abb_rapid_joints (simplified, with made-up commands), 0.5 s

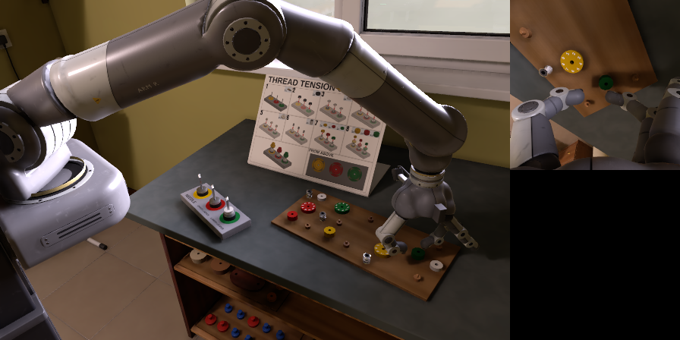R joints 48 65 18 68 -37 58 -10, 600 -415 809, -1 1 -100, 85 -53 -1, 32, tips 0 -29 158, 30 123 159, 0 27 161, -30 119 162. Torso joints 800. Camera -31 -678 1406, 54 66 -51, 74 -67 -9
MoveAbsJ [47.6,65.4,17.7,68.2,-36.5,58.4,-10.0], v10, fine, tool0;
g_MoveTo 32.5;
Set_thumb [0.0,-29.0,157.9];
Set_index [30.3,122.8,158.8];
Set_middle [0.0,26.7,160.5];
Set_ring [-30.3,118.9,162.0];
Set_torso [799.9];

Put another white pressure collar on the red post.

MoveAbsJ [46.9,73.3,16.3,52.7,-36.7,65.9,-14.5], v150, fine, tool0;
g_MoveTo 32.7;
Set_thumb [0.0,-28.8,158.2];
Set_index [30.3,125.1,156.8];
Set_middle [0.0,26.3,160.4];
Set_ring [-30.3,124.4,156.4];
